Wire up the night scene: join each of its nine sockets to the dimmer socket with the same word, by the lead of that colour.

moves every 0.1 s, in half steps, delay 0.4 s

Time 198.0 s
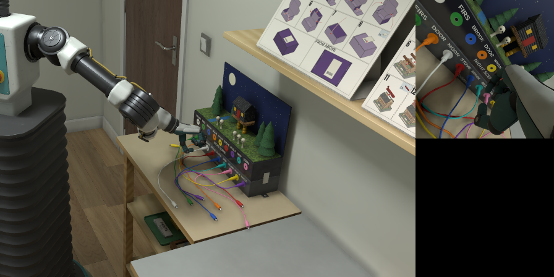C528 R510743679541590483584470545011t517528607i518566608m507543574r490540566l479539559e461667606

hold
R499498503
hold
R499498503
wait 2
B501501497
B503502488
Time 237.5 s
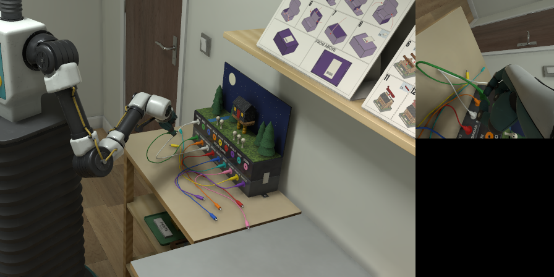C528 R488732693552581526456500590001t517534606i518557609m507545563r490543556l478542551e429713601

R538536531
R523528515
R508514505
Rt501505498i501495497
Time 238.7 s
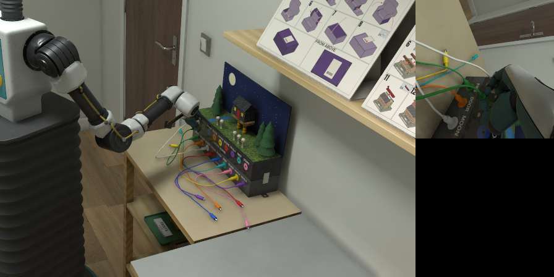C528 R509740717552581527454500589001t517534607i519557608m506544566r490542558l479541553e438709633

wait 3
R500494504499500503500t501507496i501494496m500499501r500500501l500500501
R503492507498500505500t502512494i502489494m500500501
R505492509498502505500t502515491i503486491m500500499r500500499l500500499
R507496508m500501498r500501498
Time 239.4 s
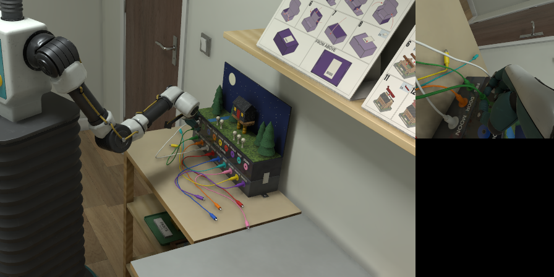C528 R509740717552581526454500589001t517534607i519557608m506544566r490542558l479541553e438709633

R509498507t502515492i502485491m500500497l500501498
R511496506t502516491m500501498r500501498
hold
hold
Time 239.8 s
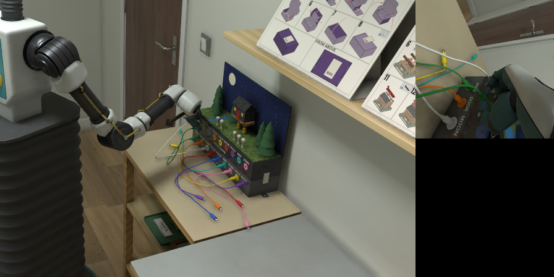C528 R510740718549583525455500589001t518534606i518557608m507544566r490542559l478541553e439708635

Rt502519489i503483488m500500499
Rt502517490i503484489l501500499
Rt502520488i504481487
R500496500500498500500t503524484i505478483
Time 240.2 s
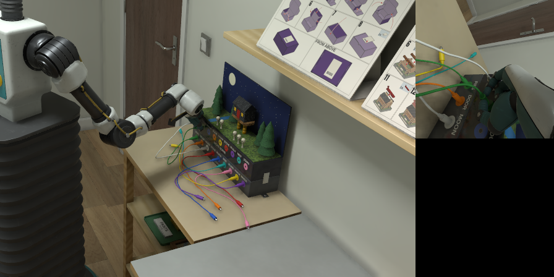C528 R512740719549583525455500589001t518534607i519556609m506545564r490543556l478542552e440706636

R501496502501496497500t504527480i506476480
R503496501t504529477i507474477
R504498500t504530476i507473476
R507498502
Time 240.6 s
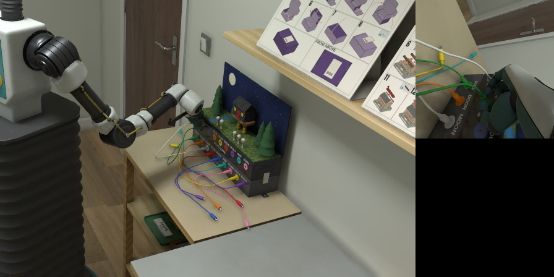C528 R511740719549583525455500589001t518534607i518557609m507545563r490543556l478542551e440706636

R507496502
R507496502
hold
R509498501
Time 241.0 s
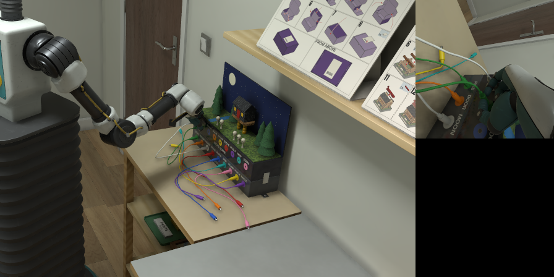C528 R512740719549583526453500588001t519535607i519557609m507545563r490543556l478542551e441706636

hold
hold
R506496500
hold
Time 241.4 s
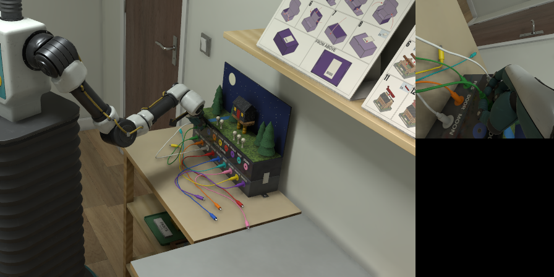C528 R512740719549583526453500588001t519535607i519557609m507545563r490543556l478542551e441706637

hold
R502498499500500500500
R500496500t502523483i505477483
Rt500509495i501491495
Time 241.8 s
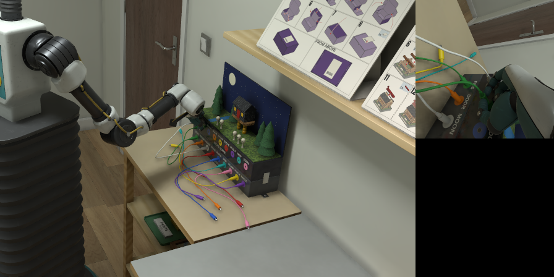C528 R512740719549583527453500588001t519536607i519557608m507545563r490543556l478542551e442706637

Rt500499500i500501500
R499498498t500497500i500503500
Rt500495500i500506500
Rt499492500i499509500m500499505r500499502l500499504
Rt499495500i499506500m500498507r500498506l500499503
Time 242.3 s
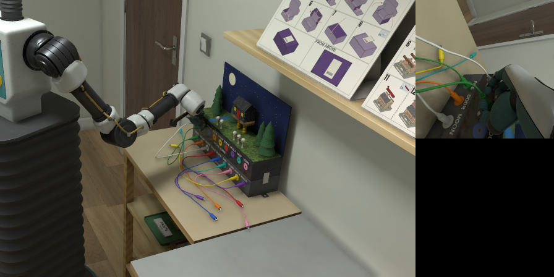C528 R512740719549583527453499588001t519535607i518557608m507545563r490543556l478542551e441706637

Rt499498499i499502499m500498508r500499504l501498505
R496492500m500500506l500500503
R489474494t499501500m500501504r500500502l500500503
R483454483500502500500l500500503
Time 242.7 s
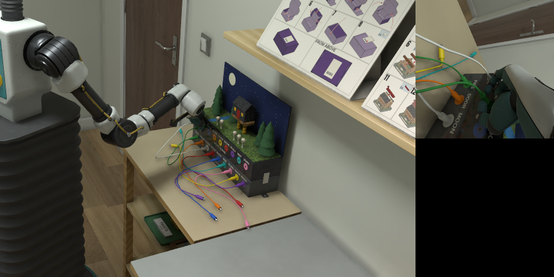C528 R513740719549583527453500588009t519530607i518563608m507545564r490543557l478541552e442706636

R484440446500512500500r500500502l500500502
R490438412500526500500m500500501r500500502l500500501
R500452384499544498500r500500502l500499501
R510468376499558498500
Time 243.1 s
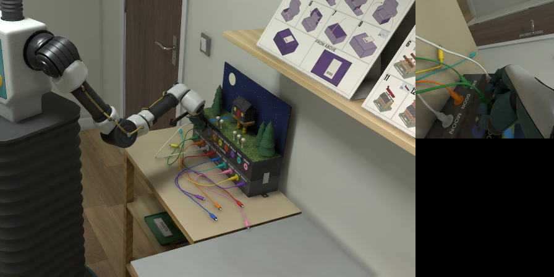C528 R512738719549583527453500588011t518528606i517566608m507544573r490541561l478540556e441706636

R512482388499556498500r500499501
R510486410500546500500r500499501l501500501
R508490437500530500500r500499501
R506492459499518498500
